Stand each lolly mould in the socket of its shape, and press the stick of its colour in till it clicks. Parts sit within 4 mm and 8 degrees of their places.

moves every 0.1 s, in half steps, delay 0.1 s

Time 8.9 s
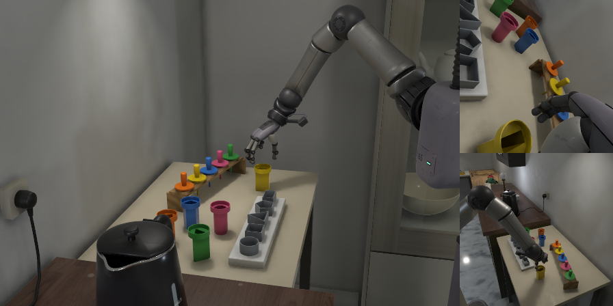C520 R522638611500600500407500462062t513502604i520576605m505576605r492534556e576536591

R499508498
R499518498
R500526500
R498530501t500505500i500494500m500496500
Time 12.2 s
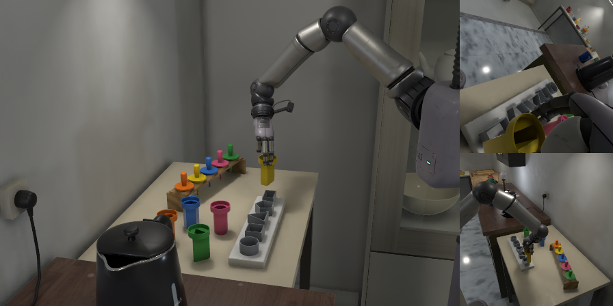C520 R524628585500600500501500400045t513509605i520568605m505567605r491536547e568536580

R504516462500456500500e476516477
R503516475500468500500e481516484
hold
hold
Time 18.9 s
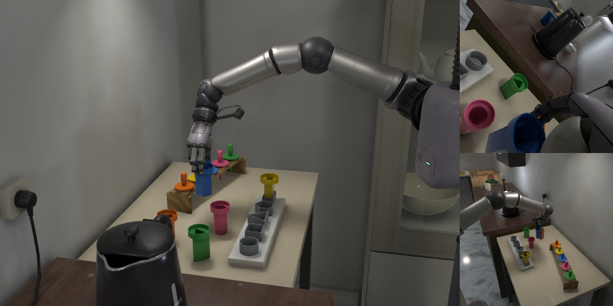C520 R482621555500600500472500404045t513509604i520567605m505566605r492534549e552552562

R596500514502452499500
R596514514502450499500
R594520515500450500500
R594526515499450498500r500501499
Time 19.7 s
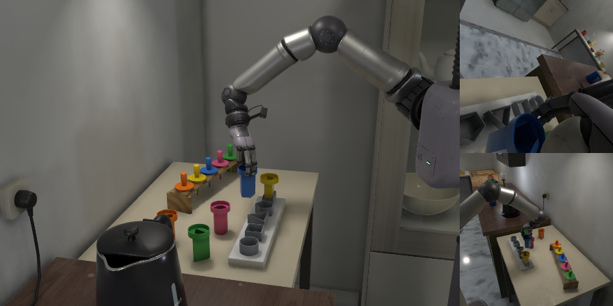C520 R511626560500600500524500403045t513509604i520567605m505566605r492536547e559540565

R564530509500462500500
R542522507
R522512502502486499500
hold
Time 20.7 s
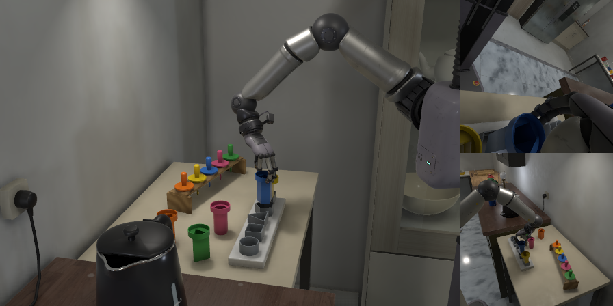C520 R521631562500600500544500410045t513509604i520567605m505566605r492536547e560539565

R502498499
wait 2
R503508497499500498500
R503518497
R503530497
R501534497
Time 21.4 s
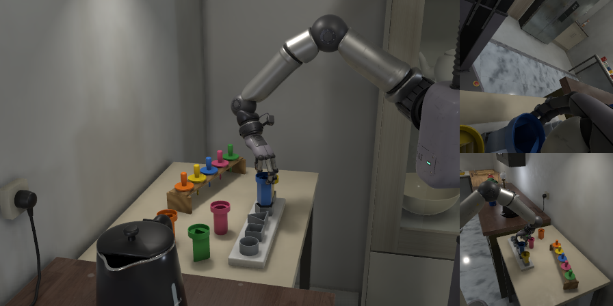C520 R521633562501600500544500410045t513509604i520567605m505566605r492536547e560540565

R501536497
R503534497
R503524497
hold
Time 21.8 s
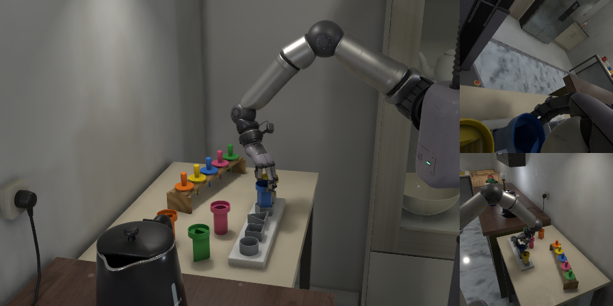C520 R521639561501600500544500410045t513509604i520567605m505566605r492536547e558543566

R502504499
hold
Rt500516498i500492499m500493499
hold
Rt500512499i500494499m500494499
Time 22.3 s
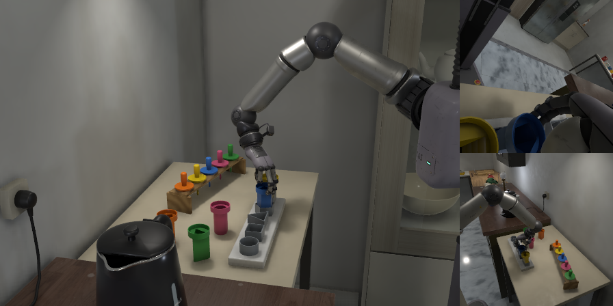C520 R521640562501600500544500410045t513509604i520567605m505566605r492536547e557544567

R501498497t500504500i499498500m500498500
Rt500499500i499501500m500501500
R501496497t500498500i499502500m500502500
R501492497t501497500i500503500m500503500
R496480495500508500500t501496500i500504500m500504500
R487470490500518500500i500504500m500505500r500499503
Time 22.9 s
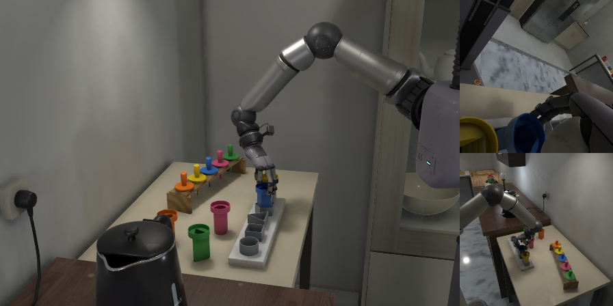C520 R521640562501600500544500410050t512506604i520570605m505569605r492536547e557544567

R467468481500530500500t500496500i500506500m500506500r500498505e504490488
R447474469500538500500t500498500i500504500r500498505
R433486462500544500500r500499505
R425494456501546502500r500500504
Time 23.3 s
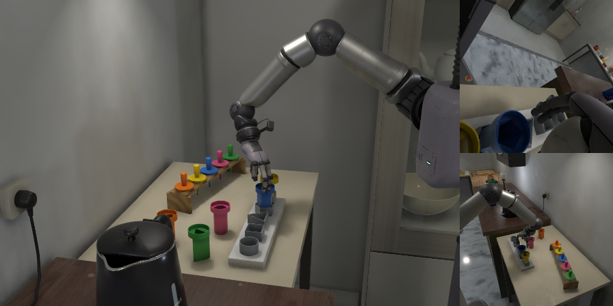C520 R517635559501600500532500405061t513502604i520576605m505575605r492534551e558542565

R422498455501548502500
R422502455501548502500
R422504455501548502500r500500501
R425508456499546503500
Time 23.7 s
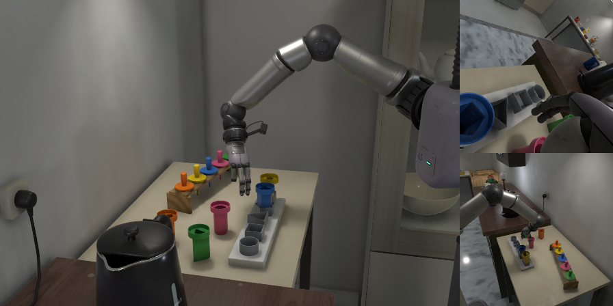C520 R504635553501600500507500400061t513502604i520576605m505576605r492534555e555545563

R433512462499542503500e482530475
R446516467498536501500
R466514479500524500500
hold
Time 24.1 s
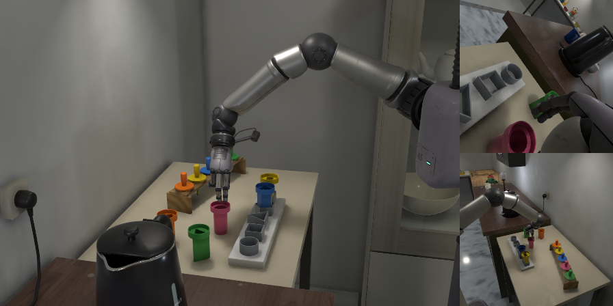C520 R493637547500600500483500401061t513502604i520576605m505576605r492534555e553550559

R496502495501506502500
hold
hold
R501498497
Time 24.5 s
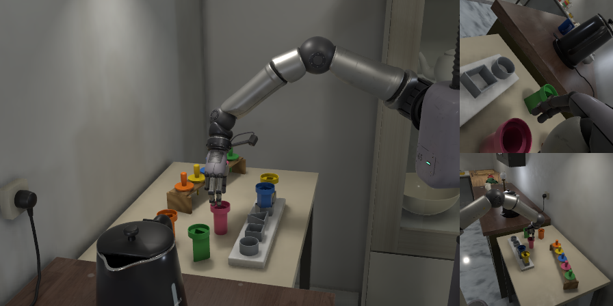C520 R491638546500600500478500403061t513502604i520576605m505576605r492534555e552551558

R501500497
R501508497
R501516497
R501524497
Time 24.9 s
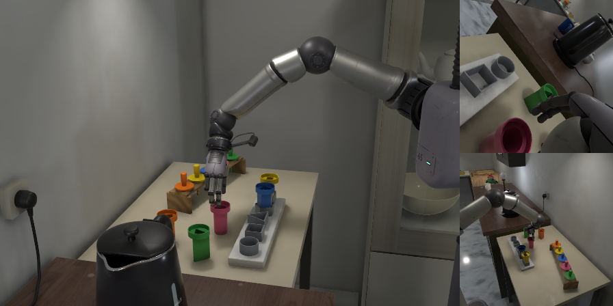C520 R491639546500600500477500403061t513502604i520576605m505576605r492534555e552552558

R501528497t500505500i500495500m500496500
R503528497t500506500m500495500
R503526497t500506500i500495500m500495500
R503518497t500505500i500495500m500495500
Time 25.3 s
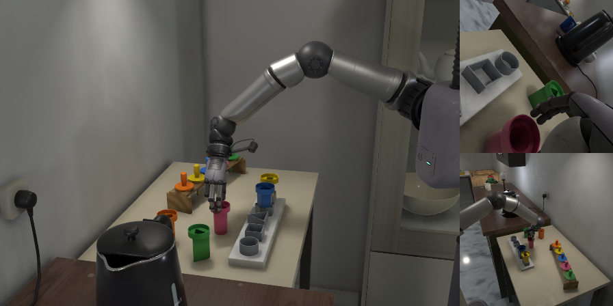C520 R491643545500600500477500403053t513506604i520572605m505572605r492534555e551554559

Rt500505500i500495500m500495500
Rt499500500i500498500m500495500
Rt500501500m500499500
Rt500507500i500497500m500498499r500500499
R501496497t501514499i500495500m500496499r500500497
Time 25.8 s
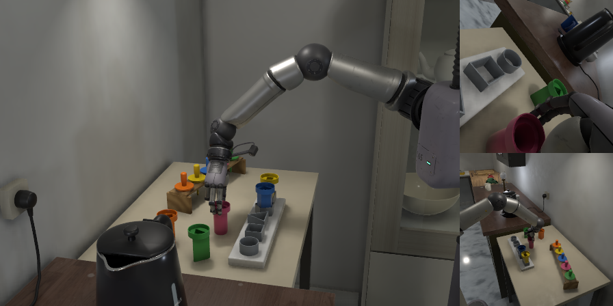C520 R491645545500600500477500403048t513508604i520569605m505568605r492534555e550556559

R501480497t501516499i499493500m500494499
R504458494t501515498
R512434480t501515498i499491499m500492498r500500498
R523418461r500500498
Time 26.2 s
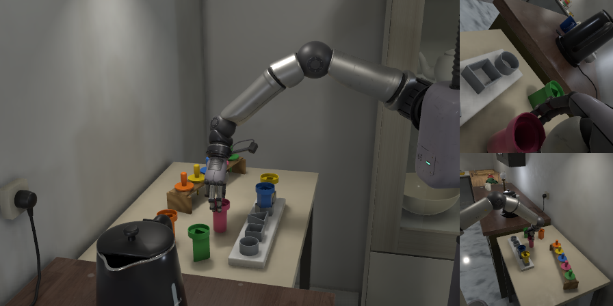C520 R491642545500600500477500403046t513511605i520569606m505568605r492534553e551554559

R535422437r500500498e538428459
R547436413e540430448
R557460398i499492499m500493499r500500498e540440443
R560476391e536450445
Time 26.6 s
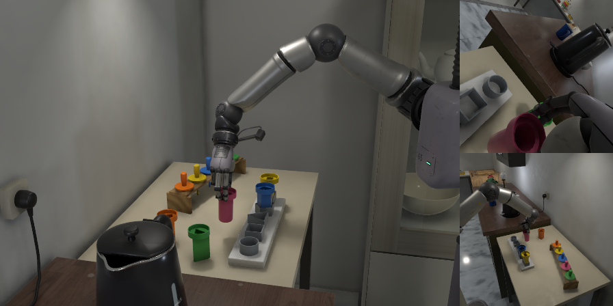C520 R496631535500600500477500403045t513510604i520568605m505568605r492534550e556544554

R560490391e533462448
R558498396r500501498e529472452
R550508414e521484462
R537512436
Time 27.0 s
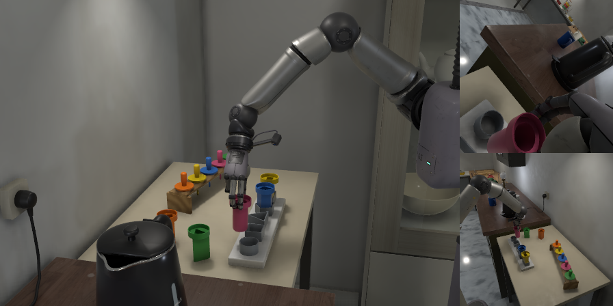C520 R505629518500600500477500403045t513510604i520568605m505568605r492534548e562537545

R523510461
Rr500501499
R505502491
hold
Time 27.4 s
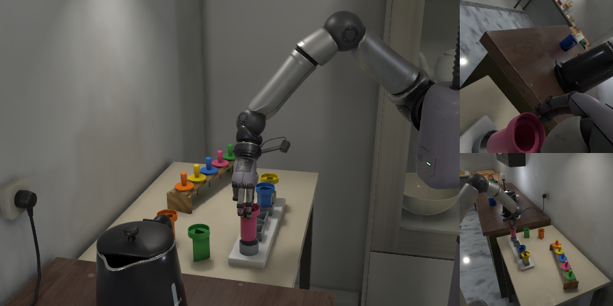C520 R508631512500600500477500403045t513510604i520568605m505568605r492535547e563536542

hold
hold
R503508501499500498500
R503518501499500496500
R503528501
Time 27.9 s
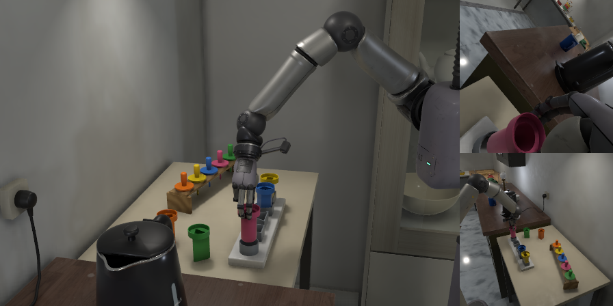C520 R508632512500600500477500403045t513510604i520568605m505568605r492536547e563536542

R501534502
R500536500
R502536499
R502526499
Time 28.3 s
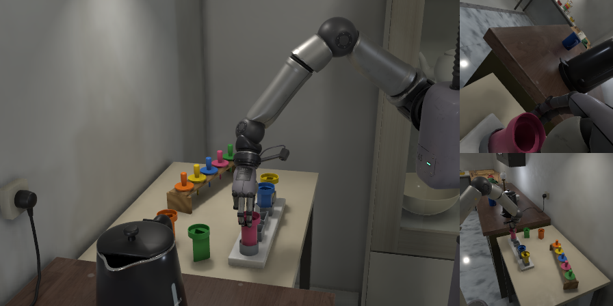C520 R508637512502600500478500403045t513510604i520568605m505568605r492536547e560539543

hold
hold
hold
hold
R502498499t500508500i499496500m500496500
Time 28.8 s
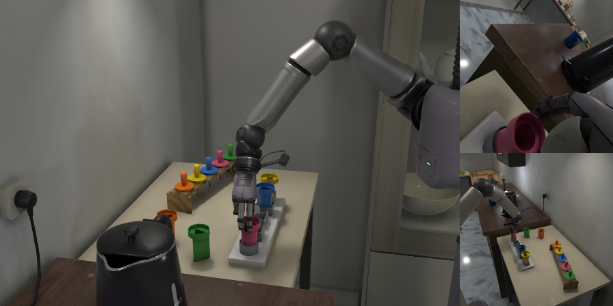C520 R508640512501600500477500403045t513510604i520568605m505568605r492536547e559541544

R502496499t501500500i500499500m500499500
R502494499t500499500i500501500m500501500
R501492497t500498500i500503500m500503500
R495478498500510500500t500497500i500504500m500504500
R485464500500520500500t500499500i500501500m500501500
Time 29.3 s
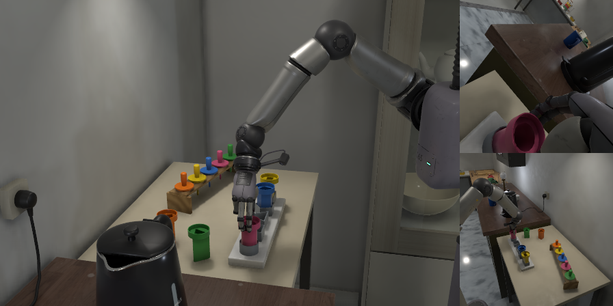C520 R508639512502600500477500403050t513507605i520571605m505570605r492536547e559541544

R460462501501532502500t500495500i500505500m500506500r500499503e512488480
R434472500501540502500r500498505
R412484500501546502500r500498505
R401494500501548502500r500499505
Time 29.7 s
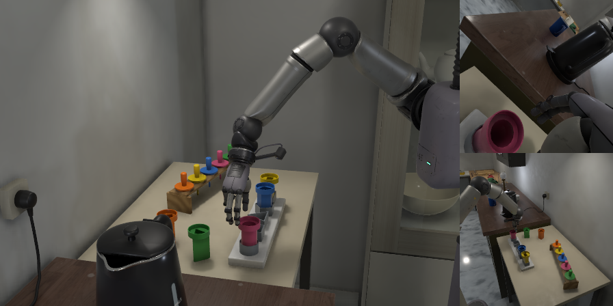C520 R502634513501600500461500408060t513503605i520576605m505576605r492534550e561539541

R397502501501550502500r500500504
R402508502501548502500
R416518500501544502500m501500500
R437526499501536502500r500500501
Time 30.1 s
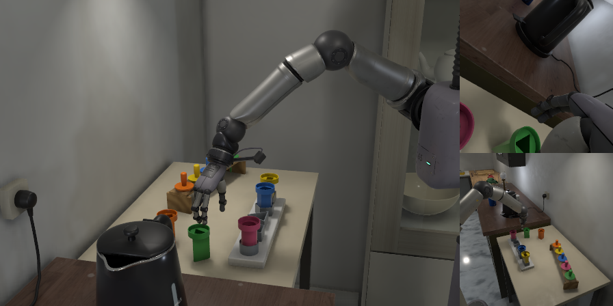C520 R486635513501600500438501421062t513502605i520576605m505576605r492534555e557545537

R461522500501524502500
hold
hold
hold
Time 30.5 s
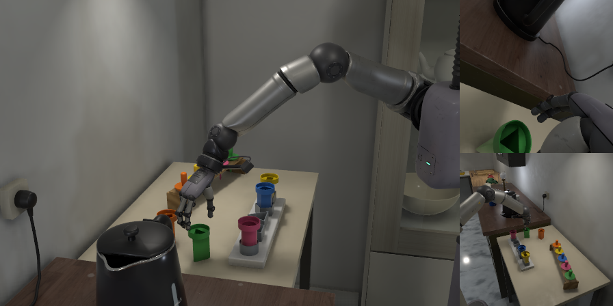C520 R479638513501600500429501430062t513502605i520576605m506576605r492534555e555552535

hold
R502508499
R502518499
R502526499e495516498
R502528499t500504500i500496500m500496500
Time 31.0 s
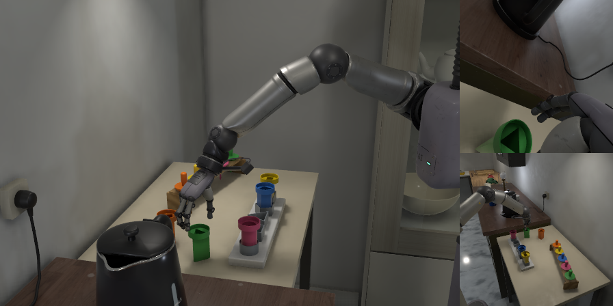C520 R479639513500600500428500430062t513502605i520576605m506576605r492534555e554553535

R502530499i500495500m500495500
R502526499t500504500m500495500
R503520501t500504500i500495500m500495500
Rt499504500i500495500m500495500
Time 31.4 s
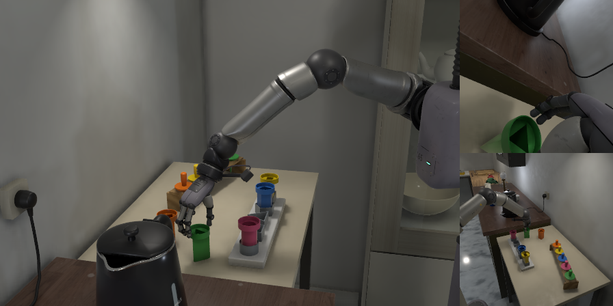C520 R479644513500600500428501430054t513506605i520572605m506572605r492534555e553556535

Rt499504500i500495500m500495500
Rt500499500i499500500m500495500
Rt500505500i499498500m500498500
R502496499500504500500t501511499i499496499m500497499r500500498
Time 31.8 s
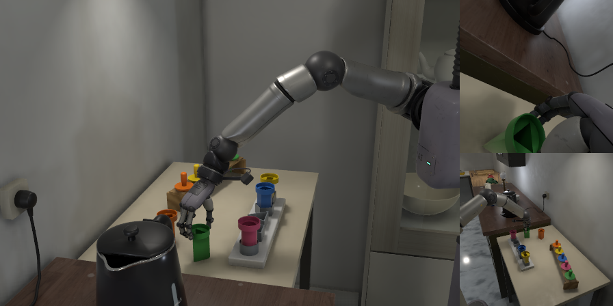C520 R479645514500600500428500430048t512507605i520568605m506567606r492534555e552557535

R504478500500514500500t501516498i500493499m500495498
R510456505500526500500r500500497
R523442515500538500500t501515498i499491499m500492498e534432493
R535438525500546500500r500500498e541420501
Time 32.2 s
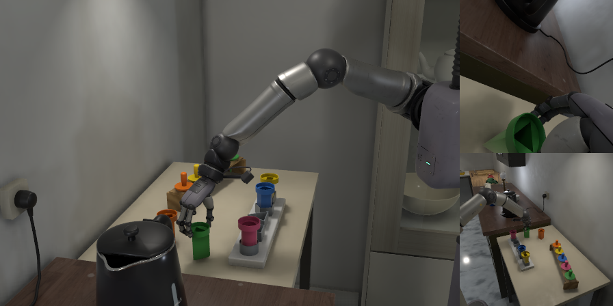C520 R479643514500600500424500434046t513509604i520568605m506568605r492534553e554554534

R549444537500550500500r500500498e546418508
R556454545500550500500e547422512
R560464549500550500500r500500498e546428523
R563472552500552500500e534434566
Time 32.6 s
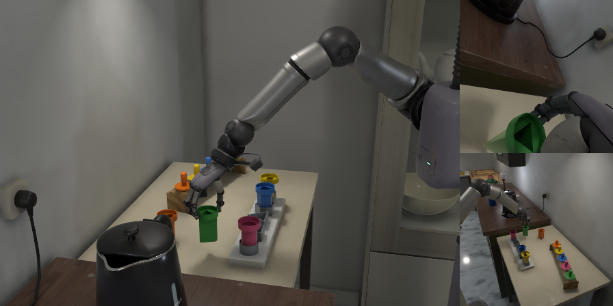C520 R485634519500600500410500456046t513509604i520568605m506567605r492534551e560542535

R568478553502552499500r500500498e523444620
R570480552502552499500
R570482552500550500500
R570484552500550500500r500501499
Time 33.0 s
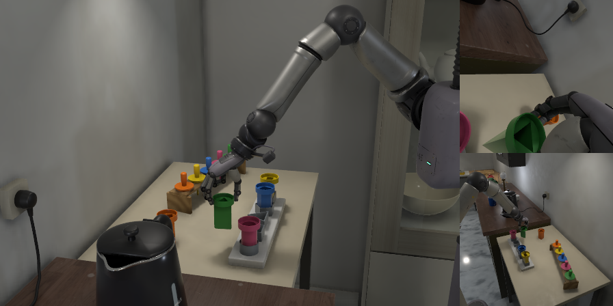C520 R495631527500600500401500483046t513509604i520568605m506567605r492534549e565532550

R567486551500550500500
R567490551502550499500
R568494553502552499500
R566500554502550499500r499501499
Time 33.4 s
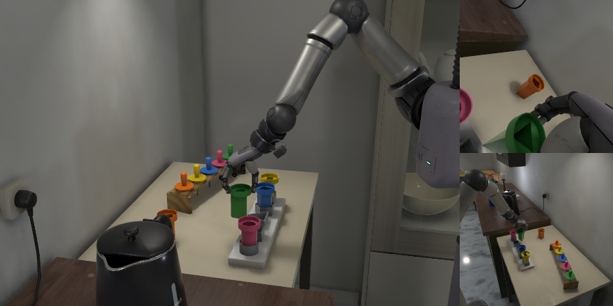C520 R505629536500600500401500510046t513509604i520568605m506567605r492535548e570527559

R559510548500548500500
R548518539500542500500
R531516524500528500500
hold
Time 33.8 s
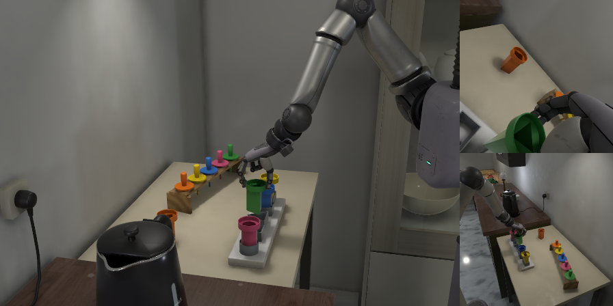C520 R515630543500600500407500536046t513509604i520568605m506567605r491536547e573525560

R508504503502506499500
hold
hold
hold
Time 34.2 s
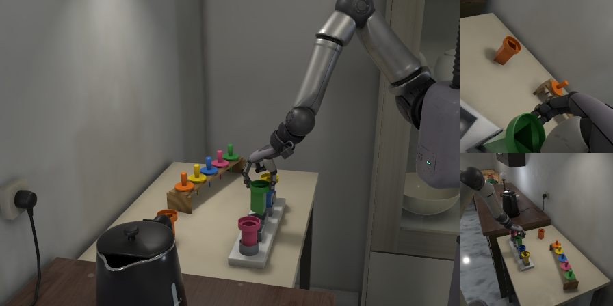C520 R517631545500600500409500542046t513509604i520568605m506567605r491536547e573525560

hold
hold
hold
R500500496
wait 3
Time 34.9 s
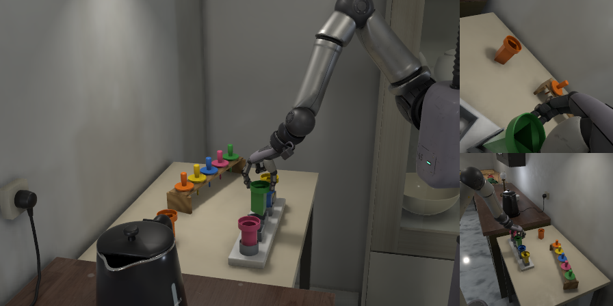C520 R517631545500600500409500542046t513509604i520568605m506567605r491536547e572525559

hold
R500508500
R501518502499500498500
R501528502
R500534500
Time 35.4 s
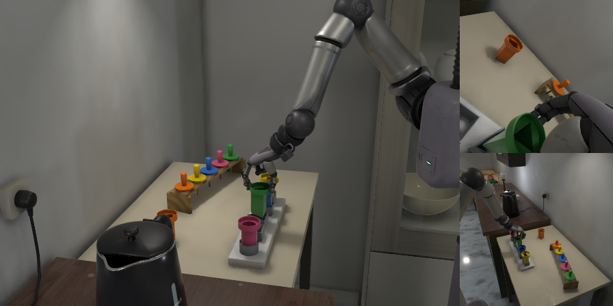C520 R517633545501600500409501542046t513509604i520568605m506567605r491536547e572526559

R500536500
R502536499
R502526499
hold
